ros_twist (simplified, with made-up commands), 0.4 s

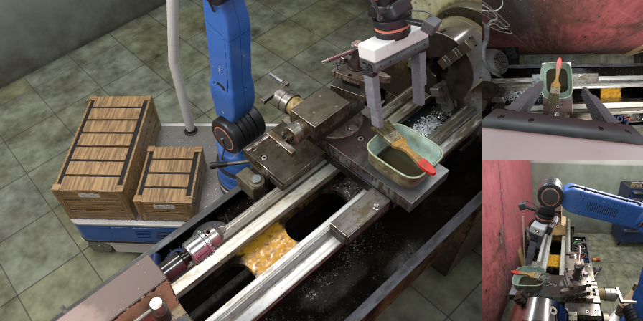R 685 -467 470, 18 -24 -95, -81 -58 0, 99. Camera 494 -1199 1187, -13 63 -76, 99 9 -9

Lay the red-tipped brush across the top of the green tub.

twist: {linear: {x: -0.013, y: 0.004, z: 0.027}, angular: {x: -0.01, y: 0.01, z: 0.00}}
gripper: {position: 0.128}
